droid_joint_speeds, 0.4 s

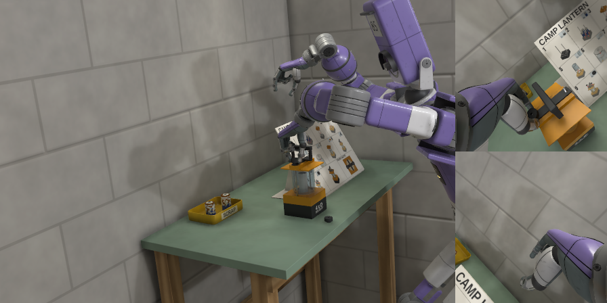R joints 114 79 -36 119 -115 98 -136, 465 -394 381, 32 -11 -94, 89 -30 34, 28, tips 16 17 124, 15 77 126, 6 44 74, -10 40 66. L joints 141 22 -98 111 79 -59 53, 467 -79 198, 0 1 -100, -74 67 1, 10, tips 16 -30 124, 15 -65 125, 6 -44 69, -10 -41 61. Torso joints 389. Base. Camera 588 1597 643, 5 -97 -23, -99 -3 -11

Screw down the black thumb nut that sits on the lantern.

[0.00, 0.00, 0.00, 0.00, 0.00, 0.00, 0.00, 0.71, 0.000, 0.000, 0.000, 0.000, 0.000, 0.000, 0.000, 0.000, 0.000, 0.000, 0.000, 0.000, -0.34, 0.07, 0.29, -0.40, 0.91, 0.09, -2.10, 1.00, 0.000, 0.011, 0.004, 0.000, -0.010, 0.004, 0.000, 0.000, -0.007, 0.000, -0.001, -0.007, -0.001, 0.000, 0.000, 0.000]
